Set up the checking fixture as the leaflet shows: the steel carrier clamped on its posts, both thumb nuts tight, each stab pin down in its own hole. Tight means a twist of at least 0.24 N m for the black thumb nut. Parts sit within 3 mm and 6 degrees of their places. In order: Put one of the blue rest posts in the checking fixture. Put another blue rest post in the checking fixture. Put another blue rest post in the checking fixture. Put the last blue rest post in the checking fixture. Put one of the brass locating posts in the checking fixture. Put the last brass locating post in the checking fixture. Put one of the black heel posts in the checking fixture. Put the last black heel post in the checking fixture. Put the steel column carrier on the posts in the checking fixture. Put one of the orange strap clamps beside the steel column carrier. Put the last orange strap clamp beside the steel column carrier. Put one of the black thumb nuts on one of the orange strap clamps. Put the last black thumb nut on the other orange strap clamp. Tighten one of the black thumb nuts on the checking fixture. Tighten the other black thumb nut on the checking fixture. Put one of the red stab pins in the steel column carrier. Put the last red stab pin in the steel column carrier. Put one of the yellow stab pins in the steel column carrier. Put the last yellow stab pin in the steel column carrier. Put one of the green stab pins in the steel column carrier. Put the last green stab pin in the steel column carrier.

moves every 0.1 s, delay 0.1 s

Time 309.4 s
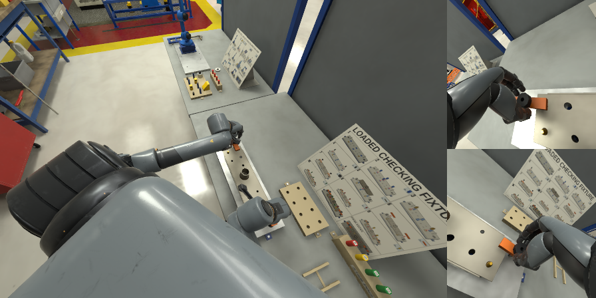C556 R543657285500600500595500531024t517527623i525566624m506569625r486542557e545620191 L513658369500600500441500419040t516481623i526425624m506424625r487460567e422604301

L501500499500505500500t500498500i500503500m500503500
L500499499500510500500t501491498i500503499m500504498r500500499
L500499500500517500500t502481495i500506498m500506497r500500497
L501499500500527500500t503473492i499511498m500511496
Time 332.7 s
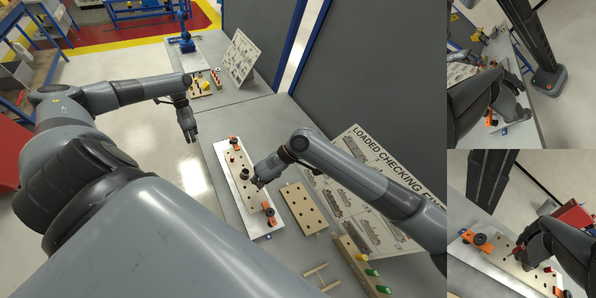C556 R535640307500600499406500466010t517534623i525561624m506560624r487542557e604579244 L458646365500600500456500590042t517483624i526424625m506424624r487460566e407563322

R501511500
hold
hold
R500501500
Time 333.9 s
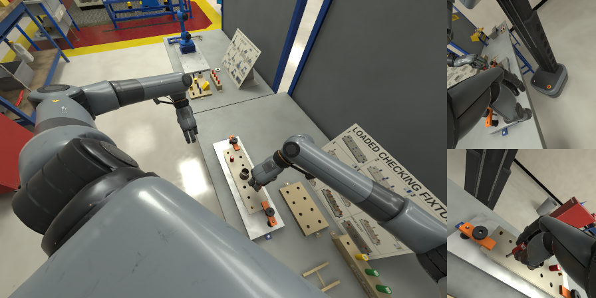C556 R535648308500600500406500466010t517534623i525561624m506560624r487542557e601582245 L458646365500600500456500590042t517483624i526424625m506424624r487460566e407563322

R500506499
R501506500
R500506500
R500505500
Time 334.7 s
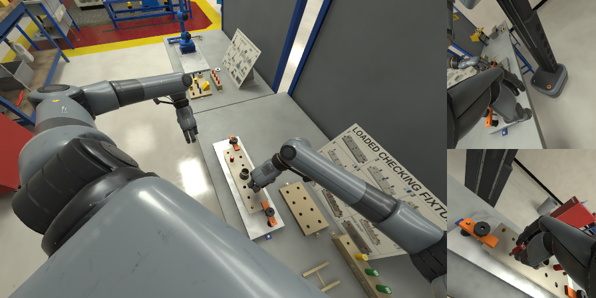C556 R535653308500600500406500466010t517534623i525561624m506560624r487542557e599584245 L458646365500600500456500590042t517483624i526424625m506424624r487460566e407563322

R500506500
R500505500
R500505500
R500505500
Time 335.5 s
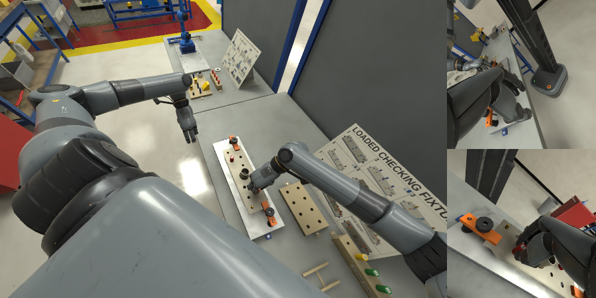C556 R535658308500600500406500466010t517533623i525560624m506560624r487542557e598586245 L458646365500600500456500590042t517483624i526424625m506424624r487460566e407563322

R499506500
R500499499
hold
R499500501
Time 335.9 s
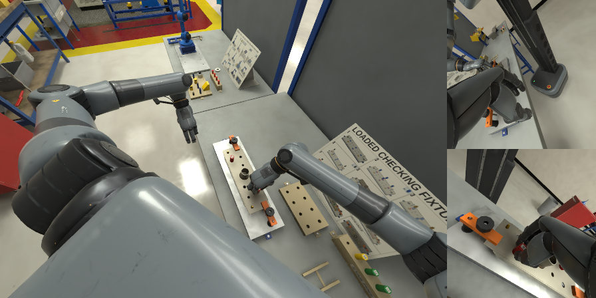C556 R535658307500600500406500466010t517533623i525560624m506559624r487542557e598587245 L458646365500600500456500590042t517483624i526424625m506424624r487460566e407563322

hold
hold
hold
R499499500t501509497i500495498m500496498
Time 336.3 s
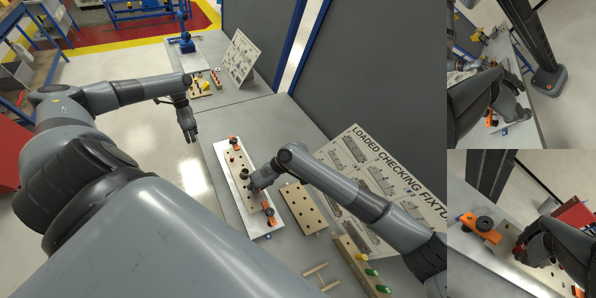C556 R535658308500600500406500466010t517533623i525560624m506559624r487542557e598587245 L458646365500600500456500590042t517483624i526424625m506424624r487460566e407563322

Rt500502500i500499500m500499500
R499498500t500499500i500501500m500501500
Rt500499500i500502500m500502500
R500498499t500499500i500502500m500502500
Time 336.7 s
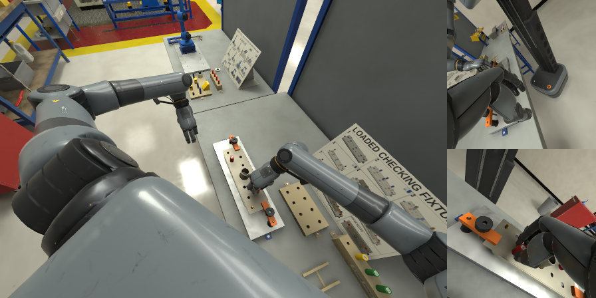C556 R534658308500600500406500466014t516531624i525561625m506560624r487542557e598587245 L458646365500600500456500590042t517483624i526424625m506424624r487460566e407563322

R501497499t500499500i500503500m500503500
R501490500t500493500i501507500m500508500r500499503
R502482499t501491500i501508500m500509500r500499505
R509478493500501500500t501494500r500498506
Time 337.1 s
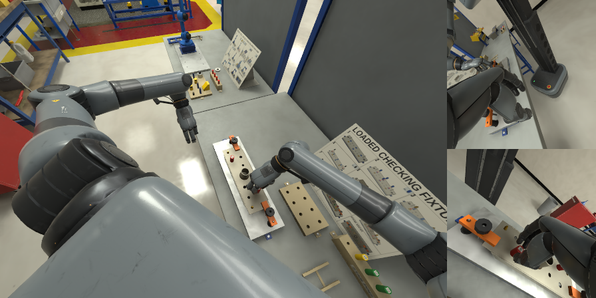C556 R535655308500600500406500466024t516526624i525567624m506566624r487541558e598586245 L458646365500600500456500590042t517483624i526424625m506424624r487460566e407563322

R519479486500503500500r500499506
R535484475499507500500r500500505
R547490466499510500500r500500503
R553495461500513500500e529481442
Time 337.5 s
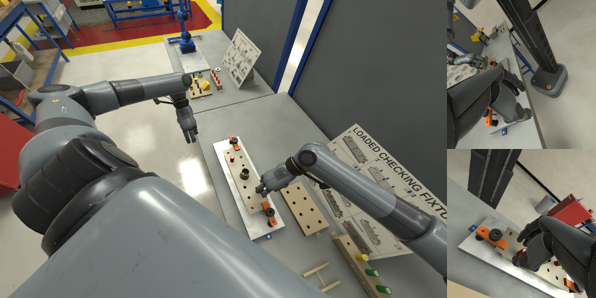C556 R546647300501600500404501473033t517522624i526571624m506571624r487540566e607582236 L458646365500600500456500590042t517483624i526424625m506424624r487460566e408563322

R554498460500514500500
R554499461499515500500
R553498461499515501500
R553498461499515500500
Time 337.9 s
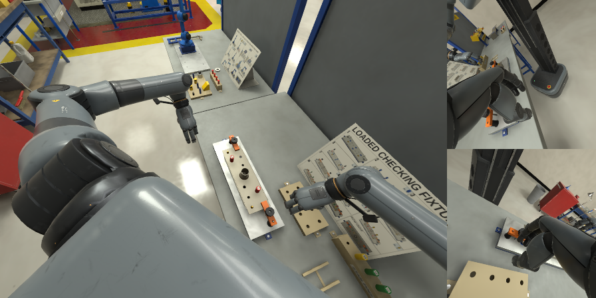C556 R568645283500600500400500494033t517522624i526571624m506571624r487540566e616573210 L458646365500600500456500590042t517483624i526424625m506424624r487460566e407563322

R553498461500515500500
R554499461500515500500e499462460
R554499461499514500500
R554499461499514500500
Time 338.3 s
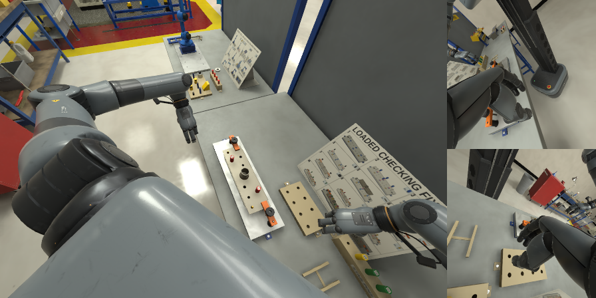C556 R591644266500600500401500517033t517522624i526571624m506571624r487540566e617558189 L458645365500600500456500590042t517483624i526424625m506424624r487460566e407563322

R552500462500514500500
R546504466500510500500
R538509472499506500500
R525513482499503500500
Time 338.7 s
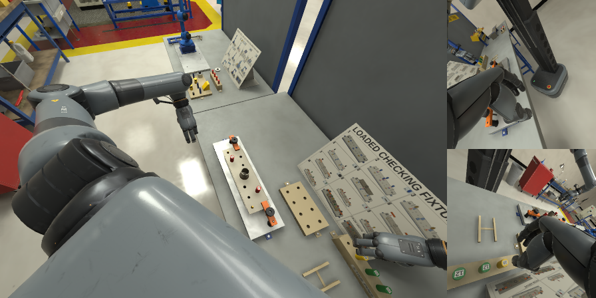C556 R612645250500600501406499533033t517522624i526571624m506571624r487540566e614546178 L458645365500600500456500590042t517483624i526424625m506424624r487460566e407563322

R512513492
R504509497
hold
hold
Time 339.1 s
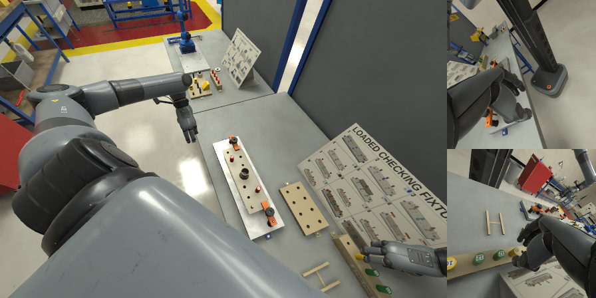C556 R617650247499600500406499535033t517522624i526571624m506571624r487540566e614548178 L458645365500600500456500590042t517483624i526424625m506424624r487460566e407563322

hold
R498505503t500503500i500498500m500497500
R496511506t500504500m500498500
R496517506t500502500
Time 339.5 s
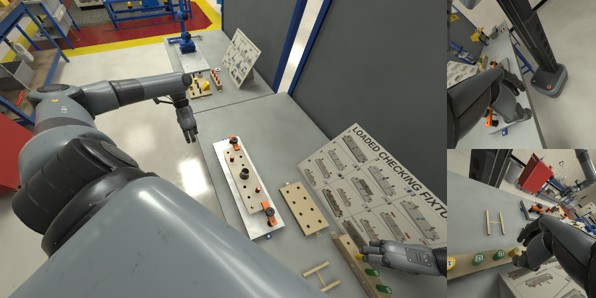C556 R617651248500600500406500535030t517524624i526570624m506570624r487540566e614549178 L458645365500600500456500590042t517483624i526424625m506424624r487460566e407563322

R498519504500500499500t500504499i500498499m500498499
R499517501t499500500i500499500m500499500
R499512500
R500506500
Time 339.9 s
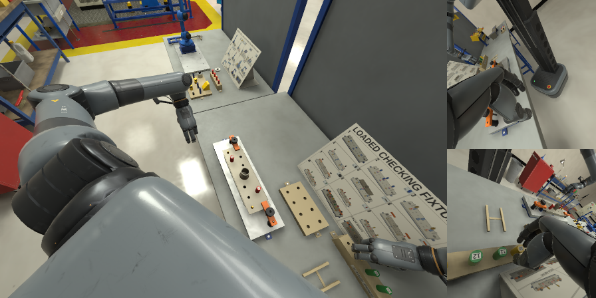C556 R616658249500600500406500535026t517526623i525568624m506568624r487540566e615555180 L458645365500600500456500590042t517483624i526424625m506424624r487460566e407563322

R500502500t500499500
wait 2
Rt500505500i500496500m500495500
hold
Ri500496500m500495500
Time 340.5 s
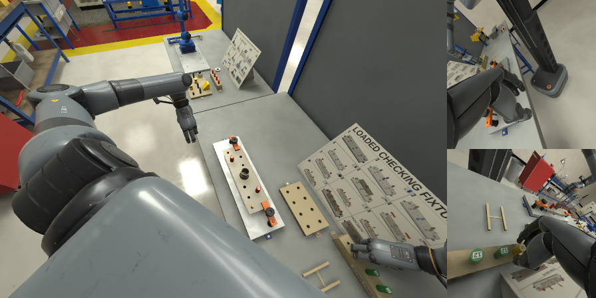C556 R616659249500600500406500535025t517526623i525567625m506567624r487540566e615556180 L458645365500600500456500590042t517483624i526424625m506424624r487460566e407563322

Rt500504500i500496500m500495500
Rt500504500i500496500m500495500
Rt500504500i500495500m500495500
Rt500501500i500499500m500499500
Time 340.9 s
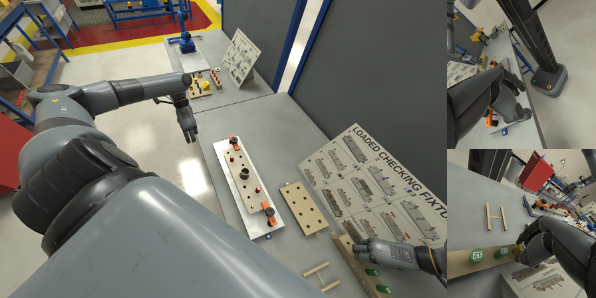C556 R616659249500600500406500535014t516531624i525562625m506560625r487540566e615556180 L458645365500600500456500590042t517483624i526424625m506424624r487460566e407563322

Rt501507498i500497499m500498498r500500499
Rt502513496i500495498m500495497r500500497
Rt502517494i499492497m500493496
R500495500t502515495m500493497r500500497
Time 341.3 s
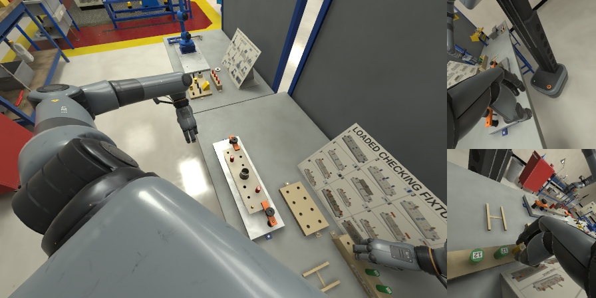C556 R616659249500600500406500535011t517533623i525562625m506559624r487540564e615556180 L458645365500600500456500590042t517483624i526424625m506424624r487460566e407563322

R500486500t501515495i499491497m500492497r500500497
R500478500r500500497
R500473500r500500497
R499468501t502515495m500493497r500500497
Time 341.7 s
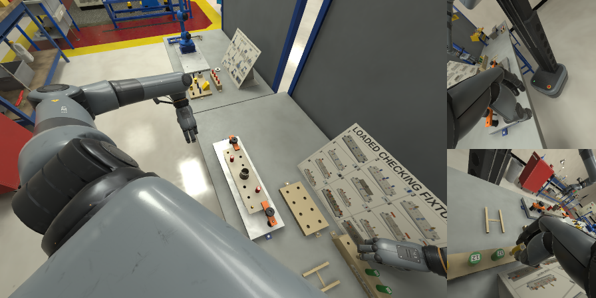C556 R616653249501600500406501535010t517534623i525561624m506559624r487540561e614552179 L458645365500600500456500590042t517483624i526424625m506424624r487460566e407563322

R498463502t502512497i499492498m500494498
R491459509500499501500t501510497i499493498m500495498r500501498
R481456519500497501500t501512497
R469463530500494500500t501513496i499492498m500494498r500501499e503492508
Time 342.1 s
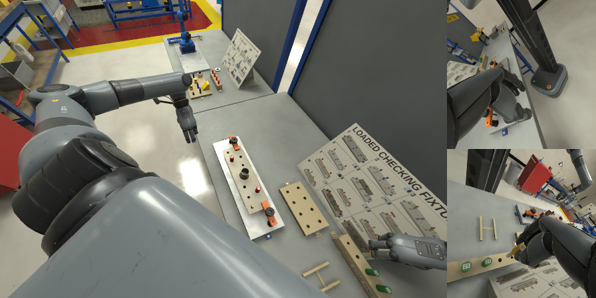C556 R611634253500600500406500533011t517533623i525561625m506559624r487541558e613540177 L458645365500600500456500590042t517483624i526424625m506424624r487460566e407563322

R459477539500493500500t501514495i499492497m500494497r500501499
R454490545500492501500t502515495i499491497r500501499
R453497547500492501500r500501499
R453500547500492500500m500493497
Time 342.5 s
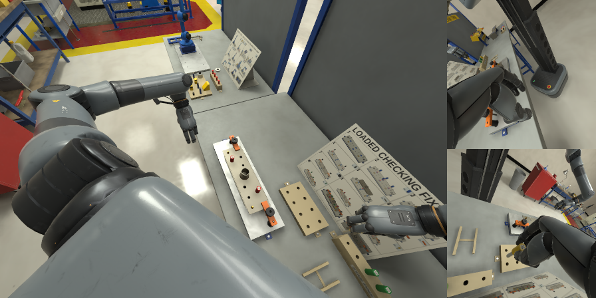C556 R596628268500600500403500523010t516533623i525561625m506558624r487542557e616546183 L458646365500600500456500590042t517483624i526424625m506424624r487460566e407563322

R452500546501492500500r500501500e507534545
R451499546501493500500e503531550
R451499546501493500500e498529555
R451500546501492500500e493526558
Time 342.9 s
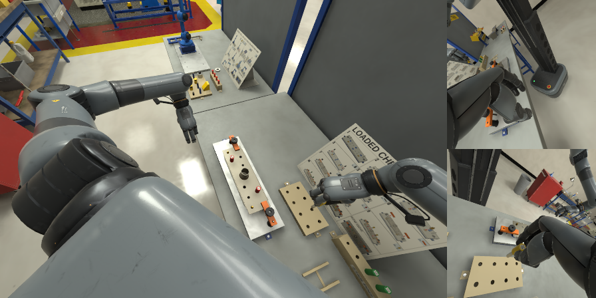C556 R575628289500600500401500512010t517533623i525561625m506558624r486543556e619561202 L458646365500600500456500590042t517483624i526424625m506424624r487460566e407563322

R452500546501492500500e488521560
R453500546501492500500e482518561
R453499546501492500500e477513560
R452499546501493501500e471509560
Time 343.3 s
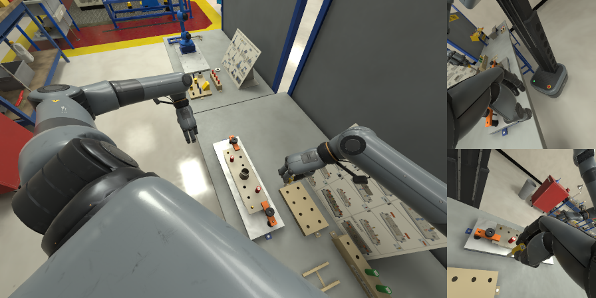C556 R555628309501600500400501500010t517533623i525561625m506558624r486543556e614571228 L458646365500600500456500590042t517483624i526424625m506424624r487460566e407563322

R452500546501493501500e466505558
R453503546501492500500
R454509545501493500500
R460519538501495500500
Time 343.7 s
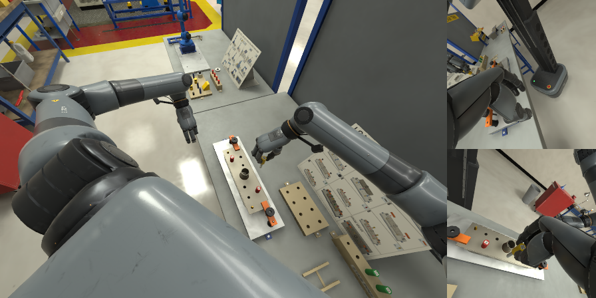C556 R534629329500600499401500488010t517533623i525561625m506558624r486543556e600573254 L458646365500600500456500590042t517483624i526424625m506424624r487460566e407563322

R472530527501497500500
R485532516
R495526506
R501516501502500501500
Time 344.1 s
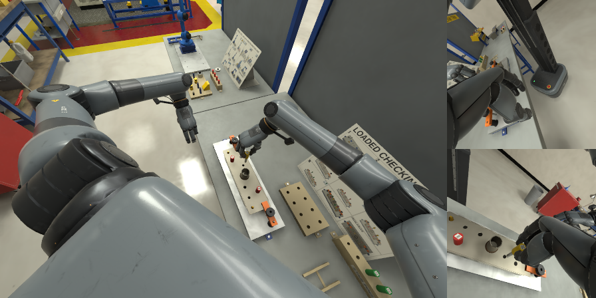C556 R523640339501600499401501484010t517533623i525561625m506558624r486543556e582576267 L458646365500600500456500590042t517483624i526424625m506424624r487460566e408563322

R502507500
hold
R500500500500500500500
hold
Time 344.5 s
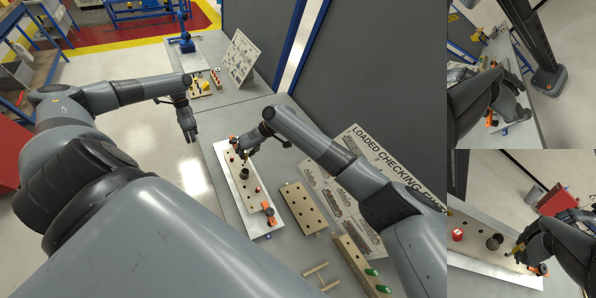C556 R523643339500600500401500484010t517533623i525561625m506558624r486543556e580578267 L458646365500600500456500590042t517483624i526424625m506424624r487460566e407563322

hold
R499500499
R498502499
R497504499
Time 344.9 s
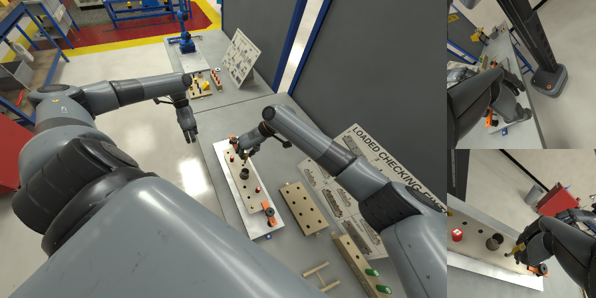C556 R523643339500600500401500484010t517533623i525561625m506558624r486543556e580578267 L458646365500600500456500590042t517483624i526424625m506424624r487460566e407563322

R497505499
R497505499
R498505499
R498505499
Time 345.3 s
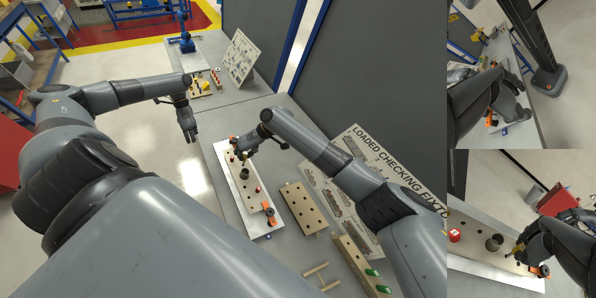C556 R522646339500600500401500484010t517533623i525561625m506558624r486543556e579579267 L458646365500600500456500590042t517483624i526424625m506424624r487460566e407563322

R499505499
R500506499
R500506500
R500505500
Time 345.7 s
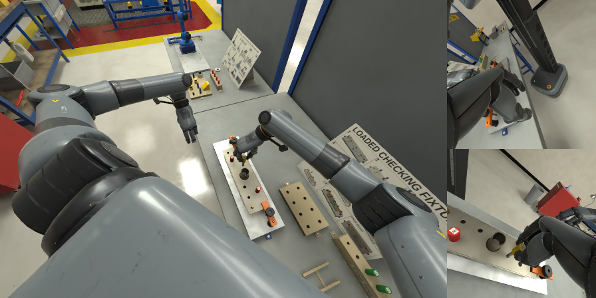C556 R521648339500600500401500484010t517533623i525561625m506558624r486543556e578580267 L458646365500600500456500590042t517483624i526424625m506424624r487460566e407563322

R500505500
R500506499
R500506499
R500505500e499498501
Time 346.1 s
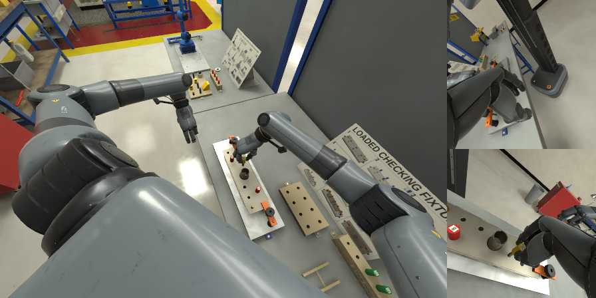C556 R521651339500600500401500484010t517533623i525561625m506558624r486543556e577581267 L458646365500600500456500590042t517483624i526424625m506424624r487460566e407563322

R500505500
R500505500
R500506499
R500505500
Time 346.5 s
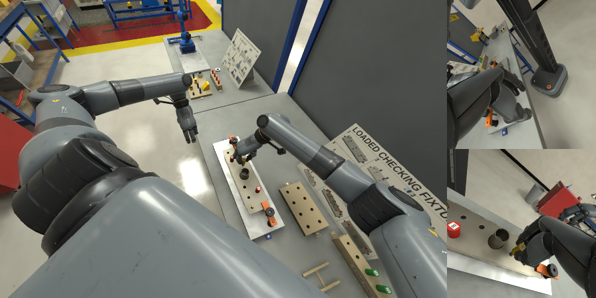C556 R521653339500600500401500484010t517533623i525561625m506558624r486543556e576581267 L458646365500600500456500590042t517483624i526424625m506424624r487460566e407563322

R500505500t501515495i499491497m500494498
R499505500
R500506499
R500506499
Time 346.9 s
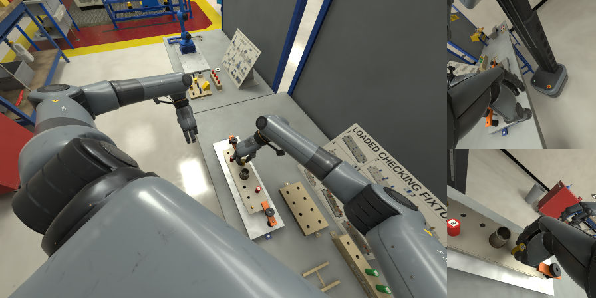C556 R521655339500600500401500484010t516533623i525561625m506558625r486543556e575582267 L458646365500600500456500590042t517483624i526424625m506424624r487460566e407563322

R500506499
R499506500
R499506500
R499506500t501511497i500493498m500496498
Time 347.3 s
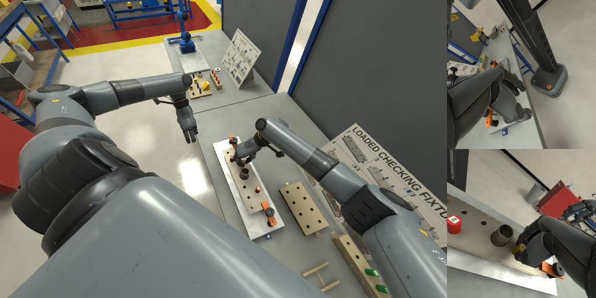C556 R521658339500600500401500484010t516533623i525561624m506558624r486543556e574583267 L458646365500600500456500590042t517483624i526424625m506424624r487460566e407563322

R500499500t502513496m500496498
Rt502514496
hold
hold
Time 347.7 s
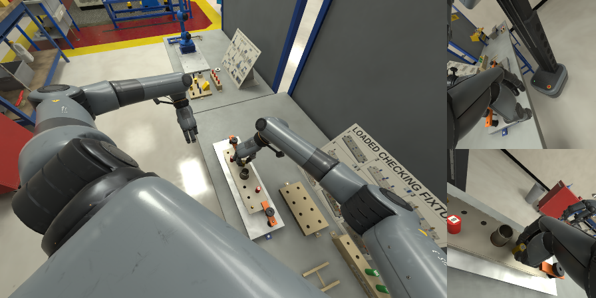C556 R522658339500600500401500484010t516533623i525561625m506558624r486543556e574583267 L458646365500600500456500590042t517483624i526424625m506424624r487460566e407563322

hold
hold
R499499500t501507498i500496499m500498499
R499499500t500501500i500499500m500499500
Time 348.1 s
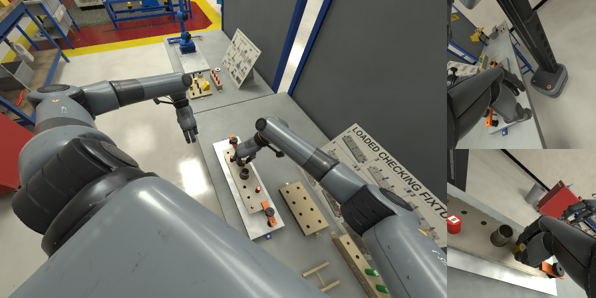C556 R522658339500600500401500484010t516533623i525561625m506558624r486543556e574583267 L458646365500600500456500590042t517483624i526424625m506424624r487460566e407563322

Rt500499500i500501500m500501500
R500498499t500499500i500502500m500502500
R500498499t500499500i500503500m500503500
R500496500t500498500i500503500m500503500
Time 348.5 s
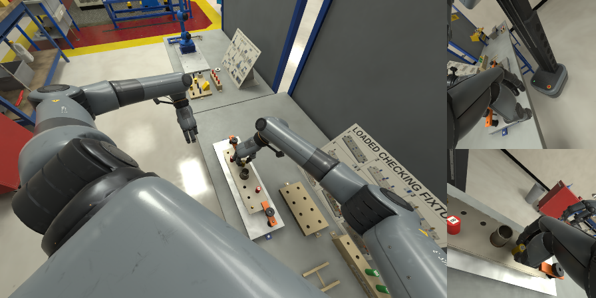C556 R521657339500600500401500484015t515530624i525562625m506560624r486543556e574583267 L458646365500600500456500590042t517483624i526424625m506424624r487460566e407563322

R500490500t501492500i501508500m500510500r500498504
R501482498t501491500r500497506
R508479491t501495500m500507500r500498507
R517480482r500499506
